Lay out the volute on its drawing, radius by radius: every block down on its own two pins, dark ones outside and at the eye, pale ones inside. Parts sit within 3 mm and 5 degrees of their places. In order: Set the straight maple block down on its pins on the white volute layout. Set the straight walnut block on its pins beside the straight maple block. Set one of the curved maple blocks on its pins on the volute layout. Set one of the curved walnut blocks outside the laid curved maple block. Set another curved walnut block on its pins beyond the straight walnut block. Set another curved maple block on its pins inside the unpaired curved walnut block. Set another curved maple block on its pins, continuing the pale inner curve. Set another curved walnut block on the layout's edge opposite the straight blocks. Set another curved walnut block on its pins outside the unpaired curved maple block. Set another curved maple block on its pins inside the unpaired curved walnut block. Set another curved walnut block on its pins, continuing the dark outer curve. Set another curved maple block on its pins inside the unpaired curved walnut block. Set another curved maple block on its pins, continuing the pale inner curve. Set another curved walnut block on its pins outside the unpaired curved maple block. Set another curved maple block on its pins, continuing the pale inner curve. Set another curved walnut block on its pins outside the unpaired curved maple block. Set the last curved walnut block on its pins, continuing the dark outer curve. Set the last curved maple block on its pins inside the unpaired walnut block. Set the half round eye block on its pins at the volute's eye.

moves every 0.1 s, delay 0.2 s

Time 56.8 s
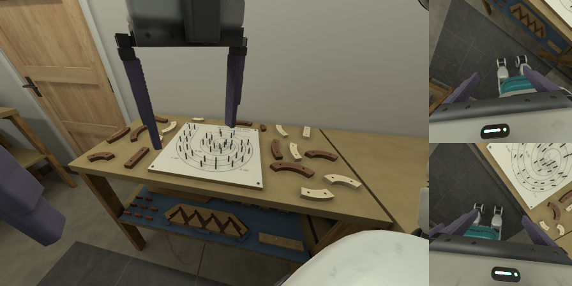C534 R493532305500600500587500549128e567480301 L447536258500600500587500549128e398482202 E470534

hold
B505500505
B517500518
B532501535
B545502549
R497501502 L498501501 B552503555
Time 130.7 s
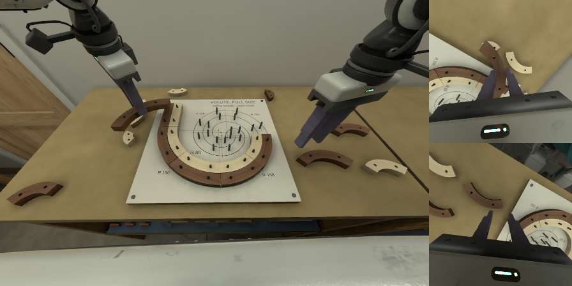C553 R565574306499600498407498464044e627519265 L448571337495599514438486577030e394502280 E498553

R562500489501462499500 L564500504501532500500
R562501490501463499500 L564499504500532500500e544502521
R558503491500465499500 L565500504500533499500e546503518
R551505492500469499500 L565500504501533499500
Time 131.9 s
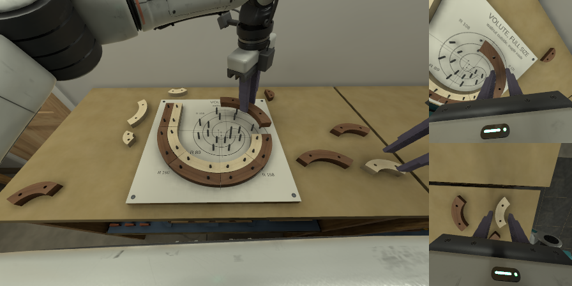C553 R617580296500600500490500401044e638535227 L529573341513599506566487574030e456512298 E498553

hold
L499500500
hold
hold
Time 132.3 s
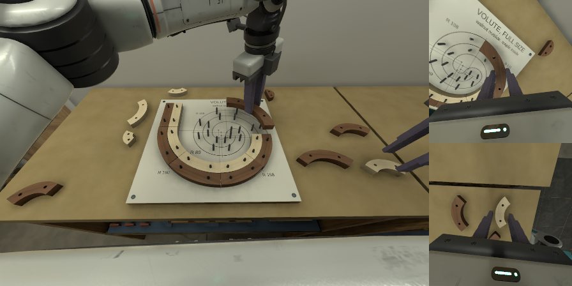C553 R617580296500600500490500401044e638535227 L532575341513599506571486569030e459513298 E498553

hold
L500501500498499501500
L500503500497499502500
L500505500498500502500
L500505500
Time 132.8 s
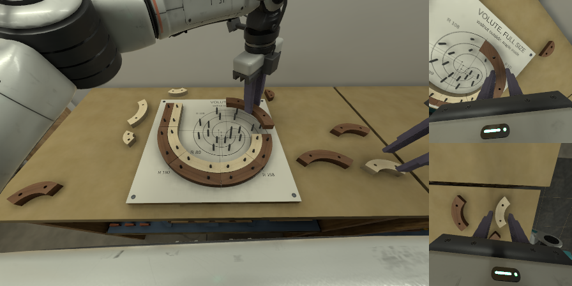C553 R617580296500600500490500401044e638535227 L532575341512599504570488570030e460513298 E498553

L500506500
L500508500
L500511500
L500514500
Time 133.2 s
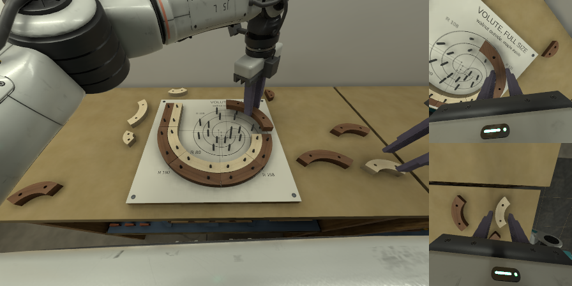C553 R617580296500600500490500401044e638535227 L532577341511599504570490570030e462515297 E498553

L500512500
L500508500500500500510
L500505500500500500505
hold
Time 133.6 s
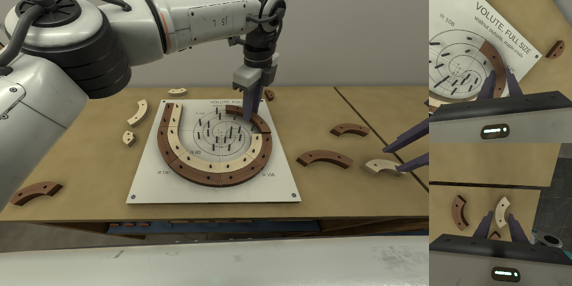C553 R617580296500600500490500401044e638535227 L532583341511599504570490570030e461517298 E498553

hold
hold
L500500500
L500499500
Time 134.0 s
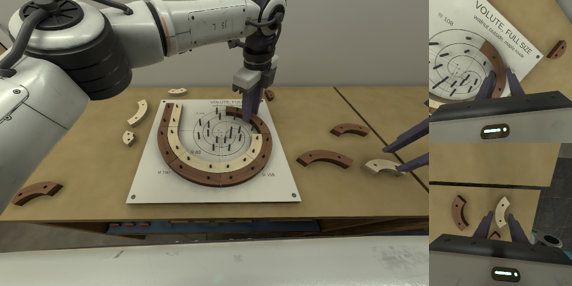C553 R617580296500600500490500401044e638535227 L532584341511599504570490570035e461518298 E498553

L500494500
L500487500
L500479500
L498475500499500500509
L492482500500502500500
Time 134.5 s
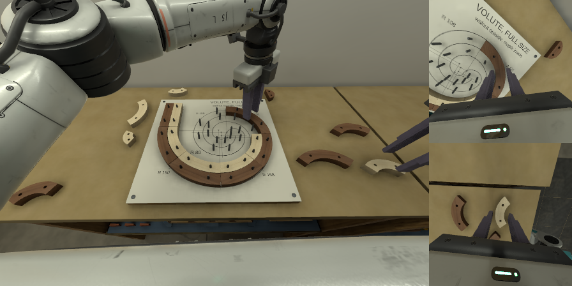C553 R617580296500600500490500401044e638535227 L532580341511599504570490570035e461517298 E498553

L483493502500504501500
L468498504500507501500
L456500505501511502500
L446500506501513502500
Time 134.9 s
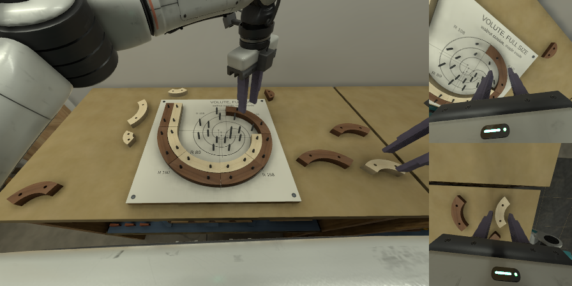C553 R617580296500600500490500401044e638535227 L526573342511599503573490567044e458513298 E498553

L442500506500514503500e454497501
L440501506500515503500e454496497
L440500506500515503500
L440500506499515503500
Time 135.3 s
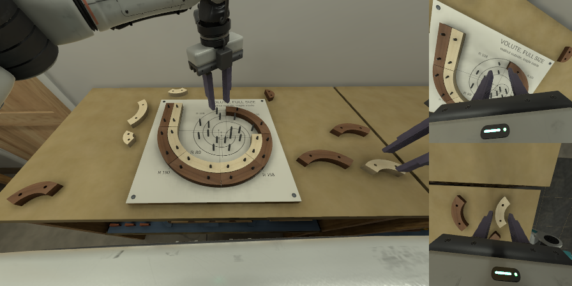C553 R617580296500600500490500401044e638535227 L502573345508600503586492551044e438512300 E498553

L440500507499515503500
L440500507500514502500
L440500507500514502500
L440500506500515503500
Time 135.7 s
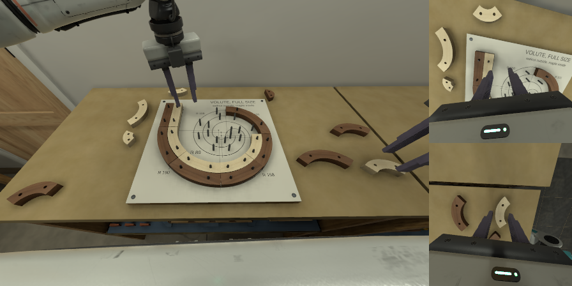C553 R617581296500600500490500401044e638535227 L475573348505600501595495529044e419512297 E498553

L441501506500515503500
L445503506499513503500
L452506506499511502500
L465512504500509502500e487503493
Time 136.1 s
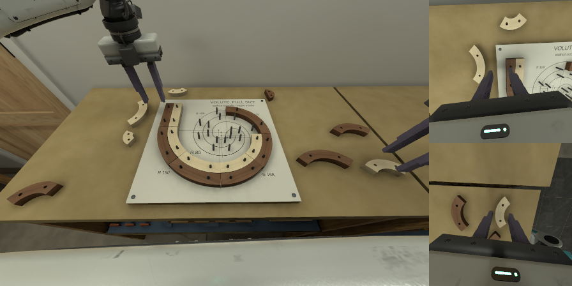C553 R617580296500600500490500401044e638535227 L449574351502600501600498508044e404515292 E498553

L477516503500506502500
L489513501500503501500
L497508501
L500503500
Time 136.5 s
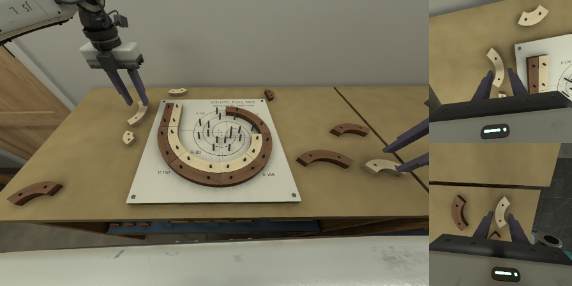C553 R617580296500600500490500401044e638535227 L435579353500600500600500496044e398517289 E498553

L500501500
hold
hold
hold
L501504500
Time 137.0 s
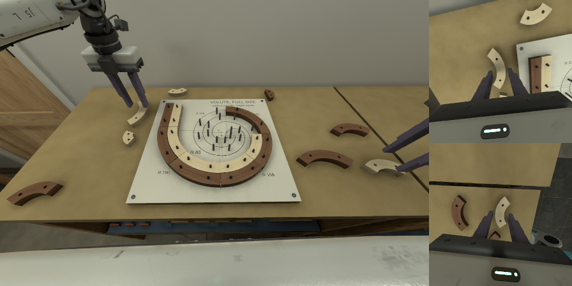C553 R617580296500600500490500401044e638535227 L435580353500600500600500496044e397518288 E498553

L501508500
L500512500
L500514500
L500513500
L500509500500500500473
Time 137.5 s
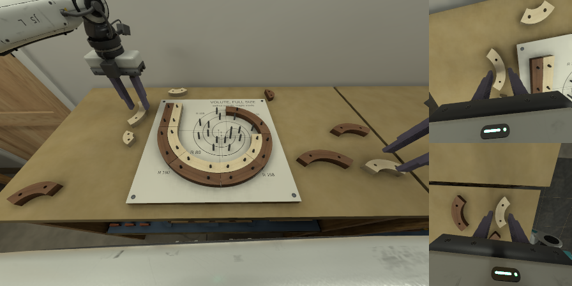C553 R617580296500600500490500401044e638535227 L435584353500600500600500496044e397519289 E498553

L501505500
hold
L500501500
hold
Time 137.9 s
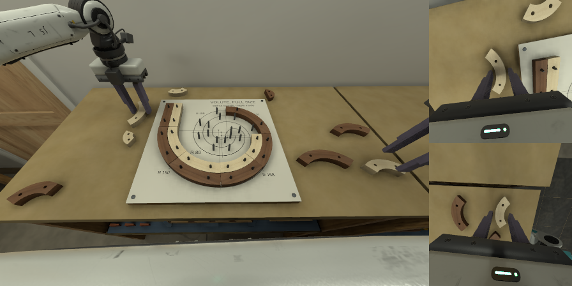C553 R617580296500600500490500401044e638535227 L435588353500600500600500496044e396521289 E498553

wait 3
L500499500
L500495500
L500487500
L502473500
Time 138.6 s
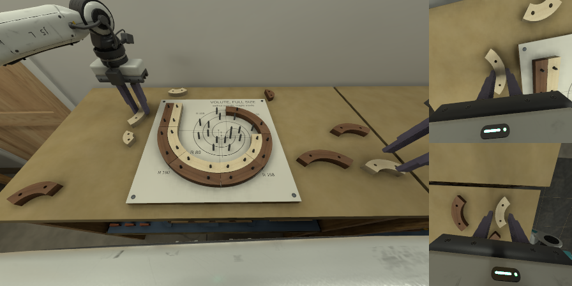C553 R617580296500600500490500401044e638535227 L435588353500600500600500496029e396521289 E498553

L504463500500499500500
L513466498500497500500
L525476495500494500500
L540488493500490501500
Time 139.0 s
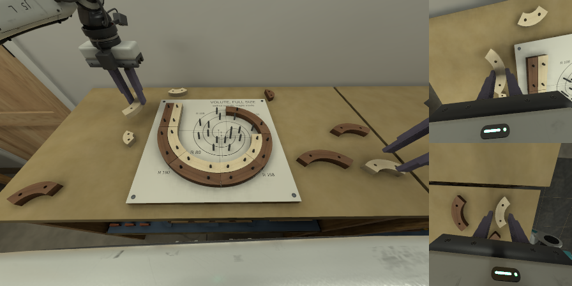C553 R617580296500600500490500401044e638535227 L436575353500600500600500497029e398517289 E498553

L553497491500486500500
L560500490500485500500e529492512
L562500489500484499500e533490512
L563500489500483499500
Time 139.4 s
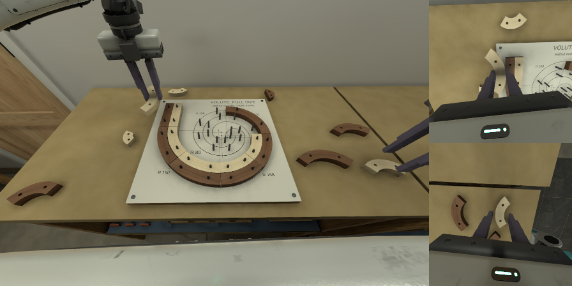C553 R617580296500600500490500401044e638535227 L456571349500600500599500514029e406513292 E498553

L563501489500483499500
L564500489500484499500
L563500489500484500500
L563500489500484500500
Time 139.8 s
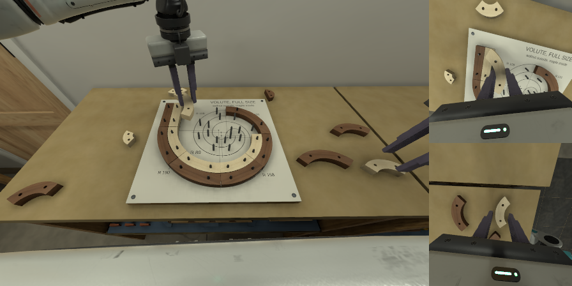C553 R617580296500600500490500401044e638535227 L484571344500600500592500539029e422510297 E498553

L562500489501484499500
L558501490501485499500
L551502491500486499500
L538505493500490499500
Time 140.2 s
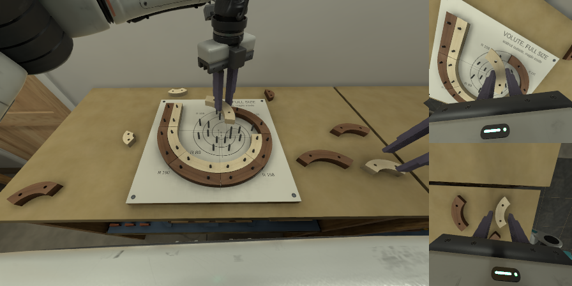C553 R617580296500600500490500401044e638535227 L511571339500600500580500560029e445509299 E498553

L524507496501494500500
L511506499
L503503500
L500501501500500499500
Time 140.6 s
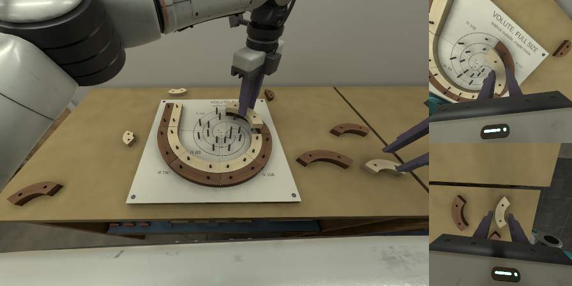C553 R617580296500600500490500401044e638535227 L526574336499600500571500570029e462512296 E498553

hold
hold
hold
hold
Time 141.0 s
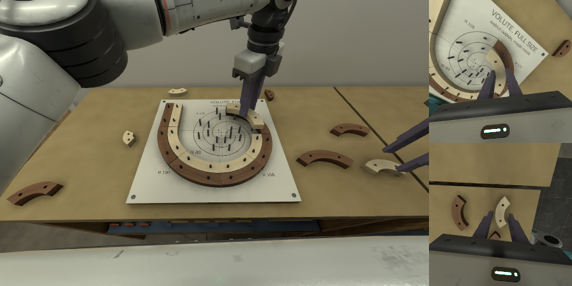C553 R617580296500600500490500401044e638535227 L526574336500600500571500570029e463512296 E498553

R500504501 L499502499
R500509501500499500500 L499505499500500501500
R500513501 L499506500
R500514501 L500506500
R500512500 L500507500
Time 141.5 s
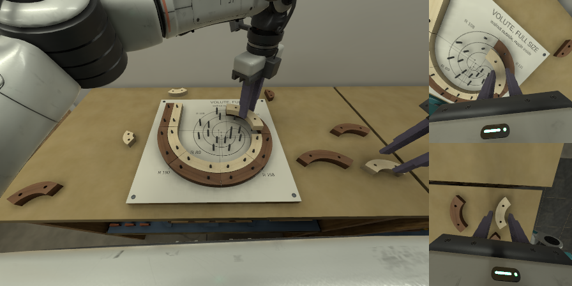C553 R617583296500600500490500400044e638535227 L526575336499600500571500570029e462512297 E498553

R500509500500500500473 L500507500
R500505500 L500508500
R500503500 L500508500
L500507500
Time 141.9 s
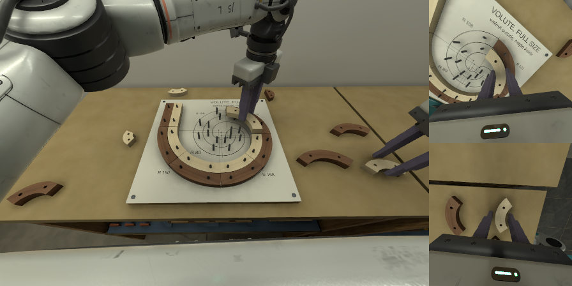C553 R617588296500600500490500400044e638535226 L526578336499600500571500570029e462514297 E498553

L500505500500500500510
L500503500499500500506
hold
L501501499
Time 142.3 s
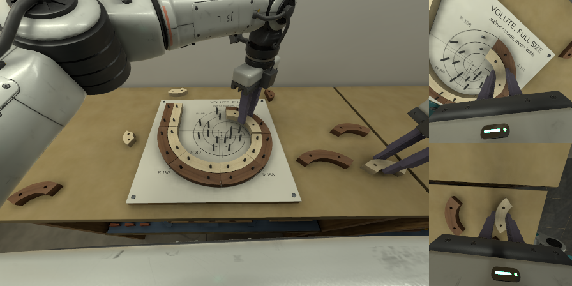C553 R617588296500600500490500400029e638535225 L526581336499600500571500570029e462515297 E498553

R500500500
R500495500 L500500500
R500488500
R498474501 L500495500
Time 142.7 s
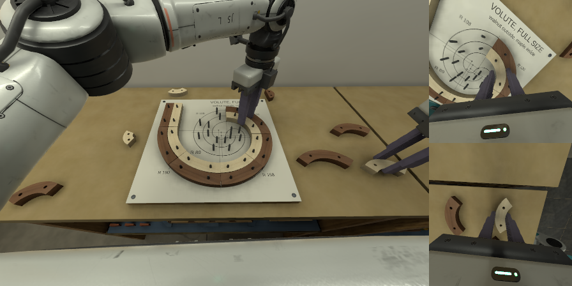C553 R617588296500600500490500400029e638535225 L526582336499600499571501570035e462516297 E498553

R496463501500499500500 L500489500
R487466504500497500500 L500482500
R475477508500495500500 L498479501501499500506
R461489514500492500500 L492486506501496500500
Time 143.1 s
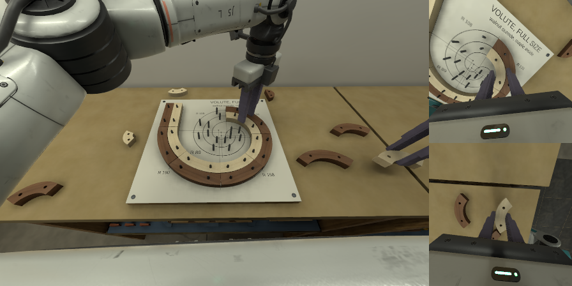C553 R616576297500600500492500400029e638534228 L526578336500600499571501570035e462515297 E498553

R449497518500489500500e493485536 L484494512501493499500
R442500520499487500500e490481543 L471499522502488499500
R439499521500487501500e485481547 L459500530503484498500
R437500521500487501500e481482548 L451500536503480497500
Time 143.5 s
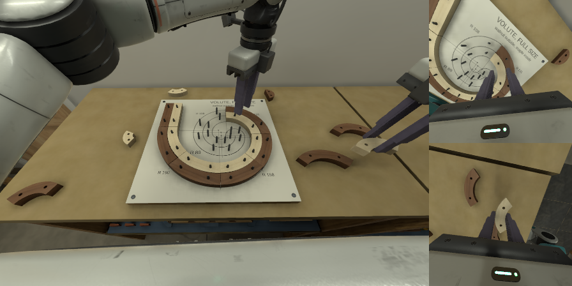C553 R597571303501600500506500400029e636529242 L521573340500600501565499576040e460512297 E498553

R437500521500487501500e475482549 L447500540503478497500
R438501521500487501500e470484548 L446500541503477497500e472500502
R438500522501486501500e465487547 L445500541503477497500
R437500522501486501500e460488545 L446499541503477496500
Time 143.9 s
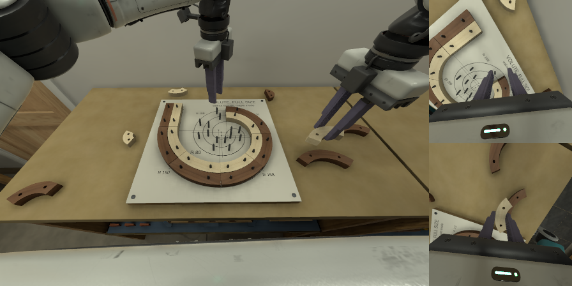C553 R570571313501600499526499403029e628520264 L500573356503600506538493592041e445511300 E498553

R437500522500487501500e455490542 L446501540503478496500
R438500521500487501500e451492538 L449503537503480496500
R437500522501486501500e449495533 L456506533503482496500
R437500522501486501500e445496529 L468511525502486497500
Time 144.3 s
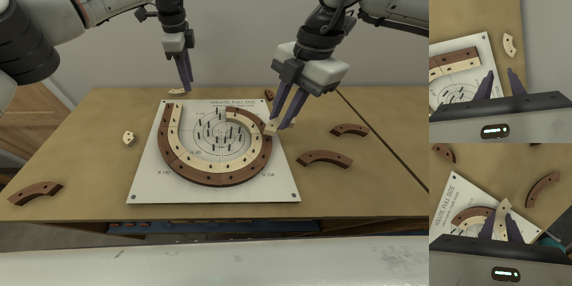C553 R542571323501600499545499411029e609514285 L476573374507599512504488599041e437514300 E498553

R438501522501487501500 L480514516501491499500
R443501521501488501500 L491512508501496500500
R450502518501489501500 L498507503
R463505514501492501500 L500503501
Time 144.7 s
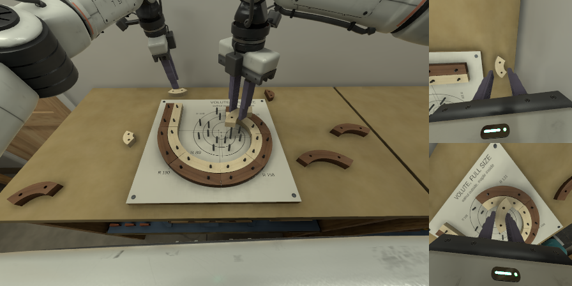C553 R515572332501600499562499422029e584512298 L463578384508599515485487598041e438519302 E498553

R477508510501495501500 L501501500
R490506506
R497503502
hold
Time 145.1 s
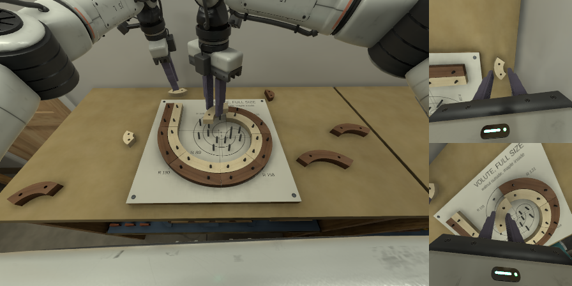C553 R500574337501600500570499429029e567514303 L463580385508598515485486598041e438520302 E498553

hold
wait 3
R500503501
R500505501500500501500
R500505501
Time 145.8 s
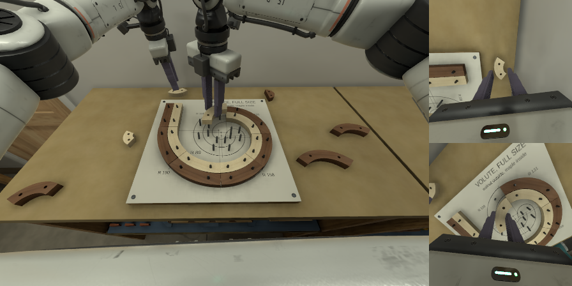C553 R500574338500600500570500429029e566514303 L463580385508598515485486598041e438520302 E498553

R500505500
R500506500
R500508500
R500511500
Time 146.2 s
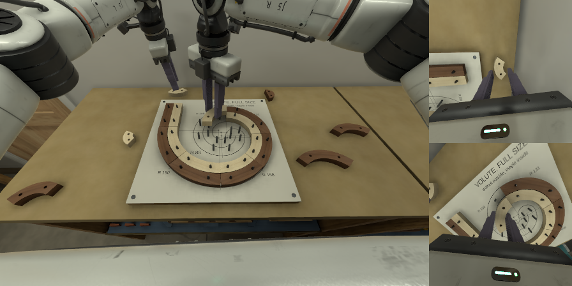C553 R500577338499600500570501429029e567516303 L463580385508598515485486598041e438520302 E498553

R500514500
R500512500
R500508500500500500510
R500504500500500500505
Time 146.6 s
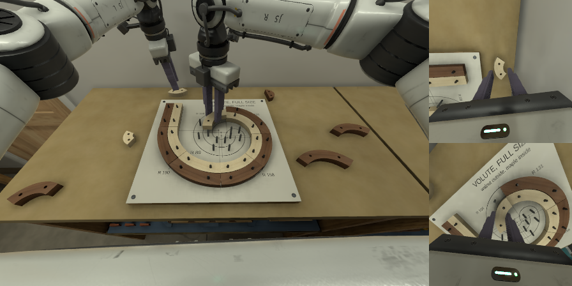C553 R500582338499600500570500429029e567518304 L463580385508598515485486598041e438520302 E498553

R500502500
hold
hold
hold
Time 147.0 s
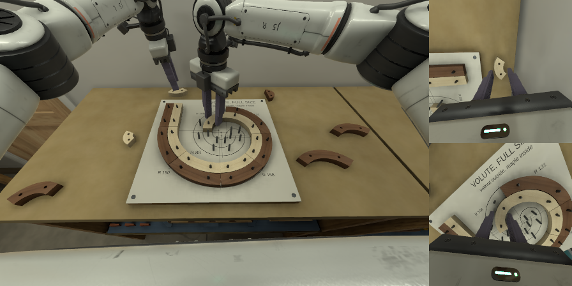C553 R500584338499600500570500429034e568519304 L463580385508598515485486598041e438520302 E498553

hold
R500494500
R500487500
R500479500
R502475499500500500510
